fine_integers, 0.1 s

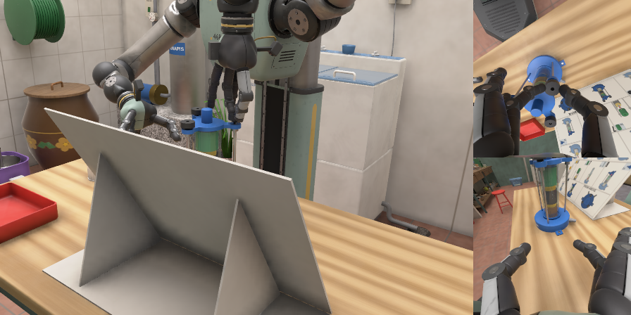R 433 93 95, 6 94 -35, 100 -6 0, 70, tips 0 -45 145, 23 101 130, 0 43 147, -23 102 129. L 407 339 214, 0 0 -100, 33 94 0, 20, tips 0 20 144, 23 -79 145, 0 -18 146, -23 -79 144. Camera 969 977 438, -62 -70 -35, -75 66 2
43294,9299,9457,-15212,-14295,-10609,7033,0,-4514,14509,2303,10139,13033,0,4289,14688,-2303,10244,12935,40739,33915,21406,-5223,-30967,9,2039,0,2035,14426,2303,-7853,14509,0,-1773,14584,-2303,-7870,14445

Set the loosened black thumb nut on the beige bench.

43285,9279,9469,-15210,-14294,-10612,7038,0,-4545,14497,2303,10294,12884,0,4318,14689,-2303,10254,12961,40685,33895,21801,-5316,-30946,23,532,0,855,13994,2303,-7819,14525,0,-138,13965,-2303,-7831,14463
